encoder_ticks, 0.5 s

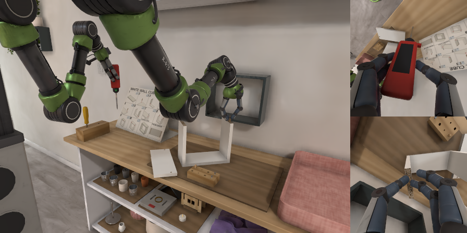R joints -3 37 75 -29 -84 -135, 718 -239 1017, 0 0 -100, -69 72 0, 6, tips 0 -7 145, 12 24 146, -12 9 146. L joints 15 17 140 0 -113 -138, 503 271 1175, 29 -37 -88, 70 71 -7, 35, tips 0 19 141, 12 -33 148, -12 -32 148. Torso joints 685. Base. Camera -209 -552 1314, 79 53 -30, 56 -83 1
2012,2466,2904,1714,1092,514,6,0,-7,145,12,24,146,-12,9,146,2219,2242,3637,2053,765,472,35,0,19,141,12,-33,148,-12,-32,148,685,0,0,2048

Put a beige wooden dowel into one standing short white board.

2012,2465,2903,1714,1093,515,22,0,-18,145,12,30,146,-12,18,146,2220,2243,3638,2054,762,472,20,0,-13,121,12,1,137,-12,1,137,685,0,0,2048
